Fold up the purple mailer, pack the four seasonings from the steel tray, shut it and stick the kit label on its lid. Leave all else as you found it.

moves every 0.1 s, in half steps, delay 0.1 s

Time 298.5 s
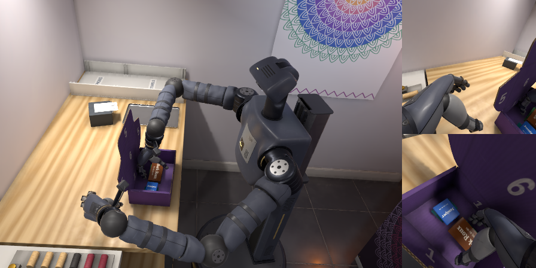C538 R470735482544589508412545483086t515496625i521597626m504597626r487599621l473597606e483679563 L434710422512568573597507478085t515503624i521403625m504403625r488403622l473402606e525711381

L471506509526492479500
R503510503503500492500i500498500 L474506516525490482500
Ri500499500m499504500 L478506530523490483500
Ri500499500 L495504557517494488500
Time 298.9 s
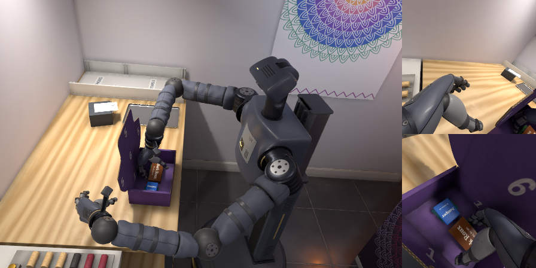C538 R470735482545589508413546483086t515496625i521596626m504597625r487599621l473597606e483679562 L429711426515550585599496485085t515503624i521403625m504403625r488403622l473402606e521711387

Rm499504500 L510500575508496494500
Ri500501500m499505500 L511500552503498497500
L502500519
Ri500501500 L498502501
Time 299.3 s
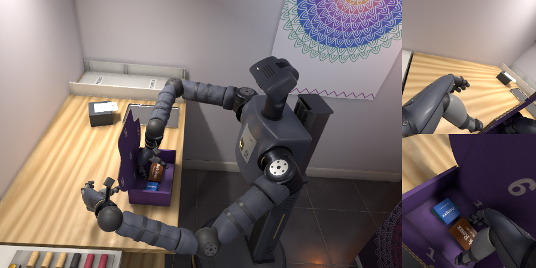C538 R470735482545589508413546483086t515496625i521596626m504597625r487599621l473597606e483679562 L431710437515547587599493486085t515503624i521403625m504403625r488403622l473402606e522715389

hold
Ri500502500m500505500
hold
Ri500503500m500506500 L496502500
Ri500503499m499506499 L494504501
Ri500504499
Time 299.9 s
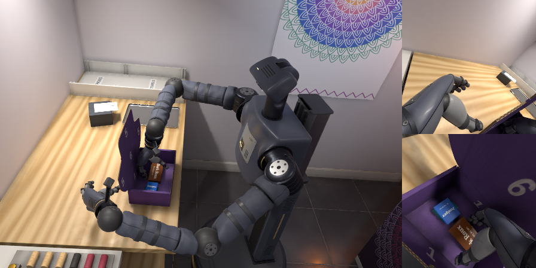C538 R470735482546589508413546483086t515496625i521596626m504598625r487599621l473597606e483679562 L431711436515547587599494486085t515503624i521403625m504403625r488403622l473402606e522715389

hold
Ri500504499
hold
Ri500504499 L510500498t500495500i500505500m500505500r500505500l500504502
Rm500505500 L532498494
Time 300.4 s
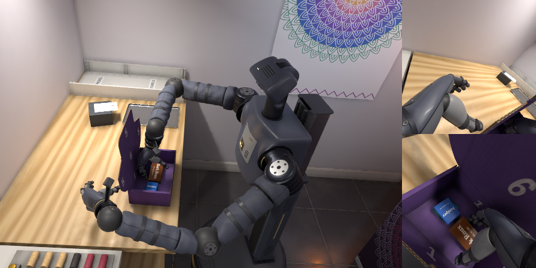C538 R470735482546589508413546483087t515496625i521597626m504598625r487599621l473597606e483679562 L432711437515547587599494486082t515502624i521405625m504405625r488404622l473403606e523716389

Ri500505499 L548498494501498502500t500495500i500505500m500505500r500505500l500504502
L552498498t500495500i500505500m500505500r500505500l500504502
L550496503501496502500t500496500i500506500m500505500r500505500l500504501
L546492510501494502500t500497500i500505500m500505500r500505500l500505501
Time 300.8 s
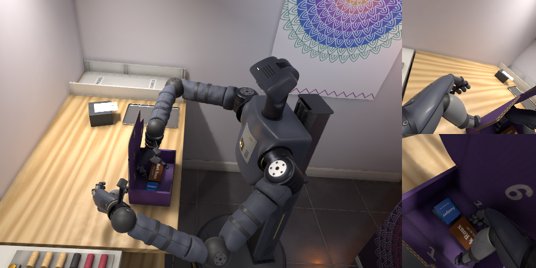C538 R471735482546589508413546483087t515496625i521597626m504598625r487599621l473597606e483679562 L441710436513547587599495488066t514492625i521411625m504411625r488410622l473409609e530721384

L539488517501496502500t501497500i500505500m500505500r500505500l500504500
Ri501505499 L530484526t502498500i500505500m500505500r500505500l499501499e518504487
R499512503 L518482536t502498500i500505500m500505500r500505500l499498499
L508478542501504497500t503498500i500505500m500505500r500505500l499497498
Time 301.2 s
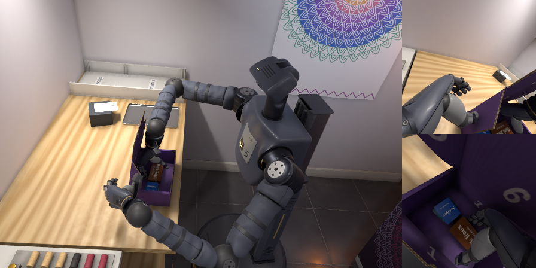C538 R471735482545589508413546483087t515496625i521598626m504598625r487599621l473597606e483679562 L449707440510547588600497491051t512484624i521418625m504417625r488417622l474417611e537724380

L500478544500506496500t503498500i500505500m500505500r500505500l499497498
Ri501506499 L494480540500508496500t503498501i500505500m500505500r500505500l499497498
L490482535500506496500t503498501i500505500m500505500r500505500l499492498
Ri501506498 L490486531t503497501i500505500m500505500r500505500
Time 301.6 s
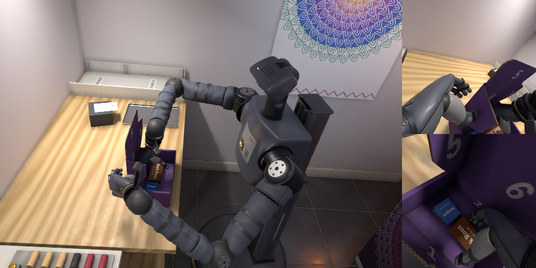C538 R471735482546589508413546483087t515496625i521597626m504598625r487599621l473597606e483679562 L450702448516546587599494486041t512481624i521425625m504424625r488424622l474416611e532721383

L489490525t503496500i500505500m500505500r500505500
L488490521t503500500i500505500m500505500r500505500
L489492518501498502500i500505500m500505500r500505500
Ri500507499m499506500 L492494517501496502500i500505500m500505500r500505500
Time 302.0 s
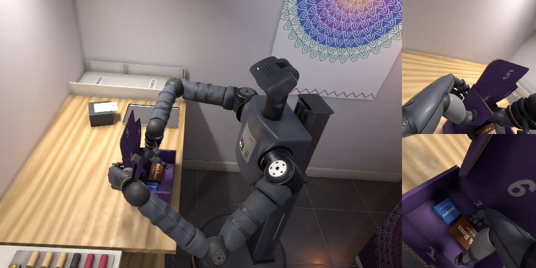C538 R471735482546589508413546483087t515496625i521597625m504598625r487599621l473597606e483679562 L449700452516546587599494486035t512480624i521431625m504430625r488430622l473410609e529720385

L493496514501494502500i500505500m500505500r500505500
L494496511499492503500i500505500m500505500r500505500
L493498510499494503500i500505500m500506500r500505500
L493498508499494503500i500505500m500506500r500505500
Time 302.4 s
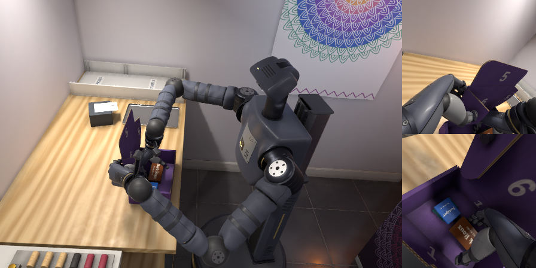C538 R471735482546589508413546483087t515496625i521598626m504598625r487599621l473597606e483679562 L448698455511547588599496490030t513482624i521437625m504436626r488436622l473410609e529721385

Ri501508498 L493498508501494502500i500505500m500506500r500505500
Rm500506500 L494498505501496502500i500505500m500506500r500505500
L495500504501496502500i501500500m500506500r500505500
L495502504t503491499i500503499m500502499r500507500
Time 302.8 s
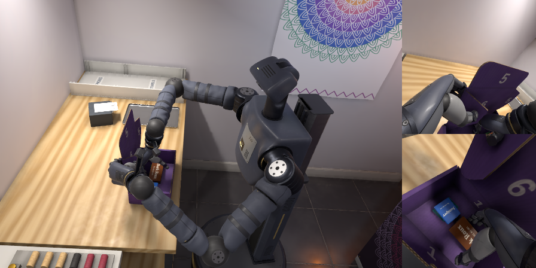C538 R471735482546589508413546483087t515496625i521597626m504598625r487599621l473597606e483679562 L447698456507547588600498493025t513483625i521442626m504444626r488442622l473410609e529721386

L495502504500498500500t504476495i499510496m500504497l500501500
L495502504t505465489i499516493m501507495
Ri501508497 L495502502t504467488i499517492m501509495r500506497l500502501
L496502500t502477491i499516493m501510496l500503501
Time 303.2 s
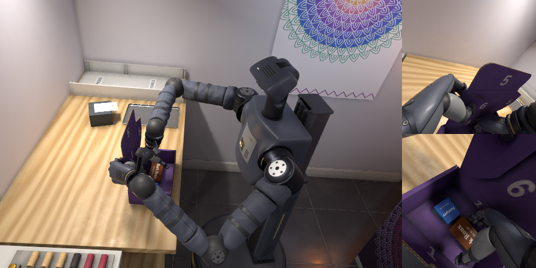C538 R471735482546589508413546483087t515496625i521598626m504598625r487599621l473597606e483679562 L447698457506547588600498495003t515466622i520448623m505448623r488449622l472411609e529722386

Lt501480492l500502501
Ri500508498 Lt502478491i499517492m500510496
Lt501475489l501500500
Lt501474489i497516493r501502499l501499500
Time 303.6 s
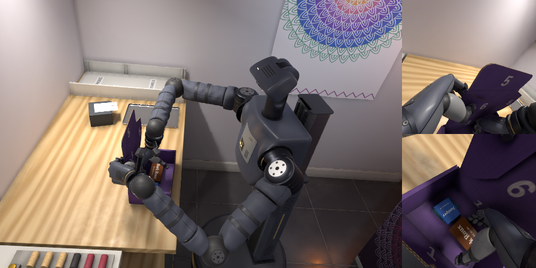C538 R471735482546589508413546483088t515496625i521599624m504598625r487599621l473597606e483679562 L447698457506547588600498495002t515467623i522450623m505450624r488450620l472412610e529722386

Ri500506499 Lt501478491i498514493m499508496
L497502499t500489496i500507497m500504498r500501500
L501502497t501500500i501500499m501500500r499500500l499500500
R505510502501502502500i501504499 L503504492499506498500t500501500i500498500m501498500r499498500l499498500
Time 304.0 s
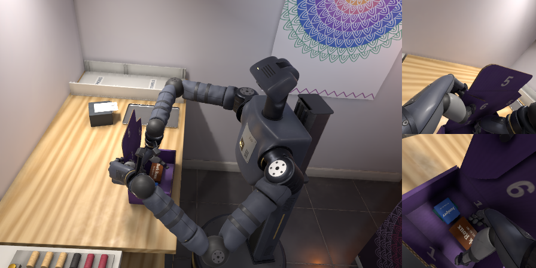C538 R470735482546589508413546483089t515496625i521601625m504599626r487599621l473597606e483679562 L447698456506547588600498495003t515468623i522450624m505450624r488450621l472413610e529722386

R511506499500510513500 L507508486499512494500t500502500i500497500m501497500r500497500l500497499
R514496498497514521500i500502500 L510512478500512491500t500502500i500496500m500496500r500496500l501496499
R513482499496514526500i500498501m499504499 L511514471499510494500t500507500i500488500m500492499r500491500l501494498
R512458497496512526500i499495502m500498500 L512516464t500517500i500481500m500479500r498472501l500490496
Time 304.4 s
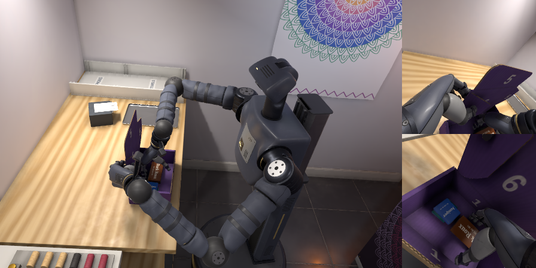C538 R472735481534594503407534489093t515496625i521604624m504604625r487599621l473597606e483678564 L449700453514546587599494487014t515473623i522444624m506444625r487445621l471409609e530721385

R510434498498510519500i500495501m500495500e500454496 L511518457500500500500t500528500i499473501m499467499r499469499
R508420503496506511500 L507518448501496502500t500528500i499471501m499470501r500474500l501495497
R506416517494504505500i500499500m500497500 L499512441t500520500i500476500m499476500r502478500l501494497
R503430540488502503500 L500508438t500508500i500485500m499487501r501486500
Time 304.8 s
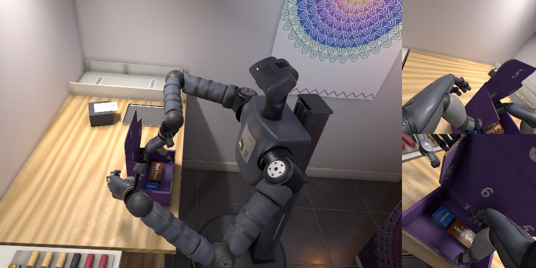C538 R474718482521598498402521495088t515496625i521598626m504599625r487599621l473597606e484668566 L451703441514546588599494488084t515506624i521407625m505407625r487408622l472401605e535722380

R499454564481502502500 L515504442t500500501
R494474584473504504500 L536504455494500501500
R494486593470504503500 L557506476485500500500l500498499
R496494597469502503500 L571508492478502499500t500499500
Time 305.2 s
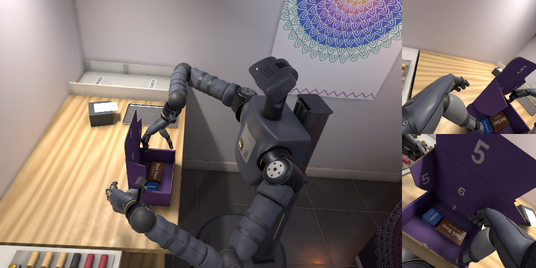C538 R473711496519597482402518494088t515496625i521599626m504598625r487599621l473597606e492669583 L456704431513549586599494488091t515506625i521401625m504400626r487400621l472397603e540722375

R494496597469502503500 L578512502471504500500
R490498597469504503500 L580512507469506499500
R487498596468504502500 L582514511467506500500
R483500592468502502500 L574514517467504500500
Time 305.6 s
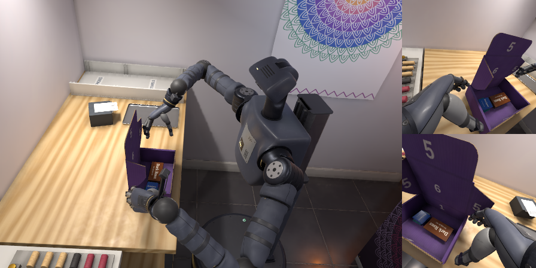C538 R471710516516590459401514492088t515496625i521599626m504598625r487599621l473597606e516676609 L473707431516567573599491487090t515505625i521401625m504400626r487400621l472395602e550719367

R474500582468502502500 L563512526468504497500
R457502566468502502500 L546508543468506497500l500501501
R439504545467502500500 L527508558467506500500l500503502
R423508524467502500500 L513506571467504500500l500504502
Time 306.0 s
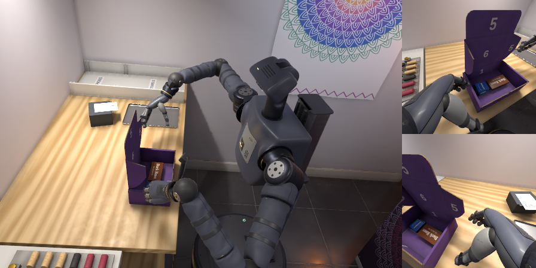C538 R464709531514577438401510490088t515496625i521599626m504598625r487599621l473597606e538676619 L486711438518583553598487486090t515506625i521401625m504400626r487400621l472396603e552714363

R410510506468504502500 L505504583469504499500l500504502
R406512492470504501500e443514480 L498504587469504499500l500502501
R408512483470502501500e434520471 L491504586467504500500
R419508471472502502500e437522467 L482506576467504500500e408444568
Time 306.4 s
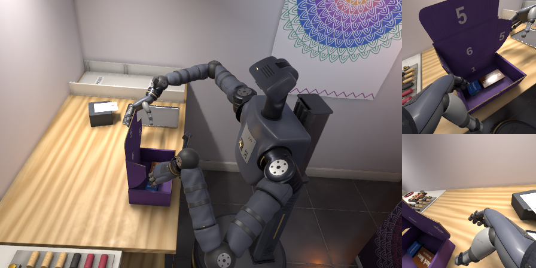C538 R441710531513558419401507489088t515496625i521599626m504598625r487599621l473597606e527680615 L486712457520594528598483488090t515505625i521401625m504400626r487400621l472400605e526708379

R435508455476502500500 L469508567469504499500e422422556
R463504442484502499500 L458514552471504500500e437432555
R491500436493502499500 L449526539471504500500e452458555
R503498450 L452544524478504499500
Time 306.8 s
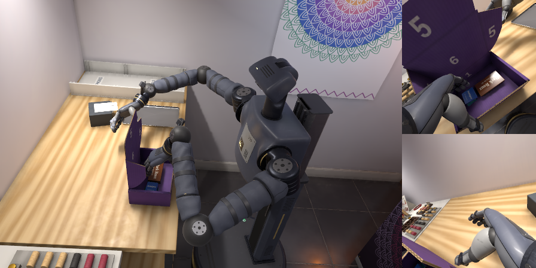C538 R432711521513547413401507489088t515496625i521599626m504598625r487599621l473597606e518684610 L479715468521597507597480489090t515505625i521401625m504400626r487400621l472400605e514697388

R504496474498500501500 L465566516487502500500
L479578507494500501500
R502500499 L490578502
L494566501500502500500
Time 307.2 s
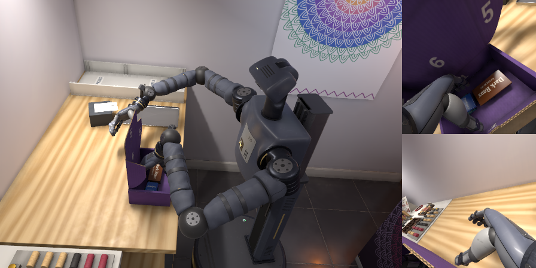C538 R432711516512546412401507490088t515496625i521599626m504598625r487599621l473597606e516684608 L472729470522598497597478490090t515505625i521401625m504400626r487400621l472400605e511698395

L493552499500502496500
L495530498499506487500
L497508497498510477500
L501502497496512467500
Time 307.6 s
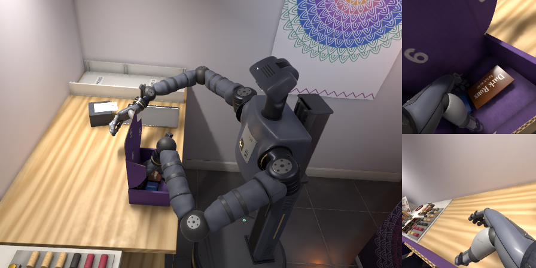C538 R433711516512546412401506490088t515496625i521599626m504598625r487599621l473597606e516684608 L470737470529596496595471486090t515505625i521400625m504401625r487400621l472400605e511702396

L501502497493514461500
L503504497494512468500
L505510498497508479500i501505501m501499500
Li502507502
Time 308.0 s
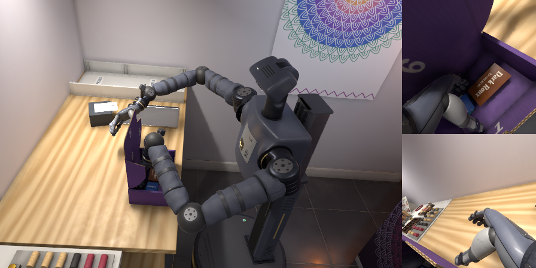C538 R433711516512546412401506490088t515496625i521599626m504598625r487599621l473597606e516684608 L470735469543590491587456481092t515505625i520395624m504402626r487400621l472400605e509699400

Li502509502m501498499
Li502509503
Li502510503
Li502511503
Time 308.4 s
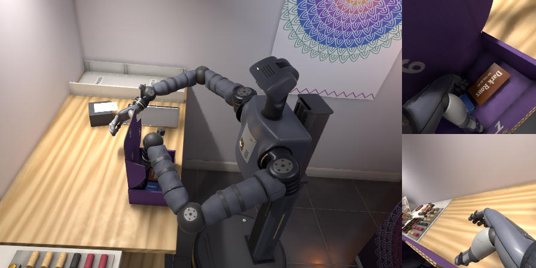C538 R433711516512546412401506489088t515496625i521599626m504598625r487599621l473597606e516684608 L470735469544589491587455480091t515505625i520396624m505402626r487400621l472400605e509699400

R496502500 Li502512503m500497500
Li503512502m499496499r500499501
Li502511502
hold
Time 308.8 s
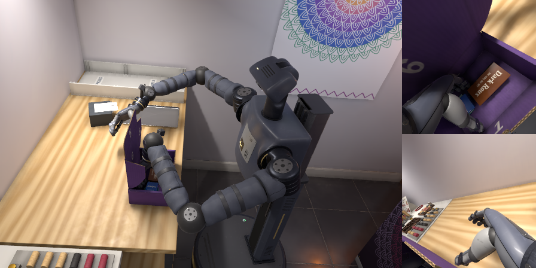C538 R432711516512546412401506489088t515496625i521599626m504598625r487599621l473597606e516684608 L470735470544589490587455480087t515505625i522406627m504401624r487400622l472400605e509700400

Li499496500r500501500
Li499493499m500497501
R500502500t500503500i500496500m500496500r500495500l500496502 Li499493498
R516498501t500504500m500495500l500495502 Li499492498
R532496503t500504500i500496500m500495500r500494500 Li499492498m501497502
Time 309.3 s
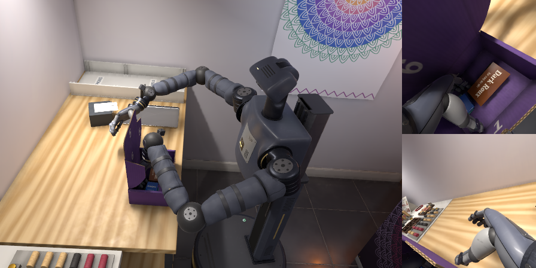C538 R434711516512546412401507489082t515498625i521595626m504595625r487595621l473594608e517684609 L471735470545589490586454479087t515506625i522406626m504401624r487400622l472400605e509699401

R545494502501500502500t500504500i500496500m500495500r500494500l500495502 Li499492498
R549496497501502502500t500503500i500496500m500495500r500494500l499495501 Li499492498
R547494492501506502500t500503500i500496500m500495500r500494500 Li499493498
R543490483499506503500t501502500i500496500m500495500r500495500l500497500 Li499493498
